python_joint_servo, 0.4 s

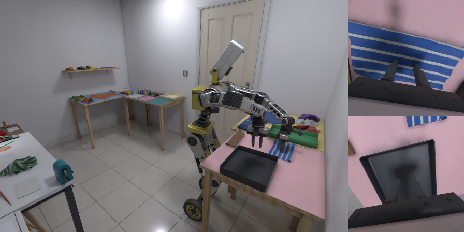R joints 110 46 -126 121 -94 64 -9, 385 -187 887, 9 -1 -100, 99 -15 9, 30. L joints 78 10 -104 55 90 -70 38, 539 69 780, 0 0 -100, -15 -99 0, 42. Torso joints 399. Base. Camera 428 -1255 1429, -49 80 -34, 86 51 -2
right.servo_j([1.916, 0.800, -2.192, 2.107, -1.638, 1.115, -0.156])
right.gripper.move(0.030)
left.servo_j([1.362, 0.168, -1.815, 0.956, 1.565, -1.226, 0.661])
left.gripper.move(0.042)
torso.move(0.399)
base.move(0.000, 0.000, 0.000)

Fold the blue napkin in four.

right.servo_j([1.917, 0.803, -2.193, 2.109, -1.640, 1.116, -0.157])
left.servo_j([1.347, 0.160, -1.816, 0.938, 1.559, -1.216, 0.652])
